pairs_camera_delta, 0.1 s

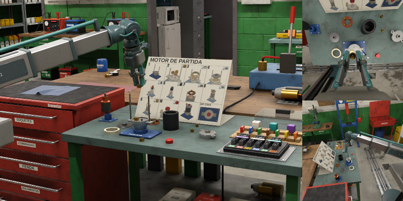R -48 -76 2045, 16 88 45, 87 9 -48, 17. Base. Camera 1480, -3 -97 -22

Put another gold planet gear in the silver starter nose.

position x=+8 y=+63 z=+12 rotation rx=-0.1 ry=-0.2 rz=+0.0 grip=-17 | base forward=+0 left=+0 turn_left=+0.0
